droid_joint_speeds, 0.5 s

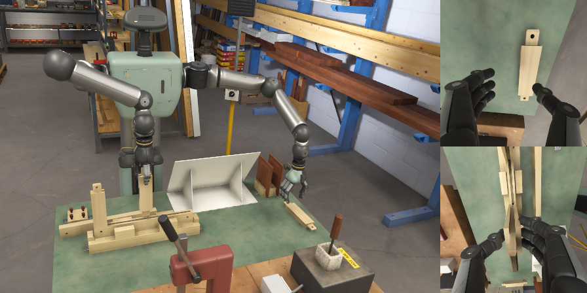R joints 115 20 -118 118 -63 12 6, 435 -67 289, 0 0 -100, -100 0 0, 18, tips 0 -19 144, 23 17 146, 0 17 146, -23 17 146. L joints 80 74 -109 73 -57 6 3, 465 607 113, 7 -2 -100, -2 100 -2, 66, tips 0 43 145, 23 -41 147, 0 -41 147, -23 -41 147. Torso joints 932. Base. Camera 1631 -262 1033, -83 34 -44, 35 93 7

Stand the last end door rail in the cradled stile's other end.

[0.01, -0.01, -0.02, 0.01, 0.02, 0.00, 0.01, 0.97, 0.000, 0.000, 0.000, 0.000, 0.000, 0.000, 0.000, 0.000, 0.000, 0.000, 0.000, 0.000, -0.16, -0.24, -0.07, -0.54, 0.02, 0.25, -0.10, 0.47, 0.000, 0.000, 0.000, 0.000, 0.000, 0.000, 0.000, 0.000, 0.000, 0.000, 0.000, 0.000, 0.000, 0.000, 0.000, 0.000]
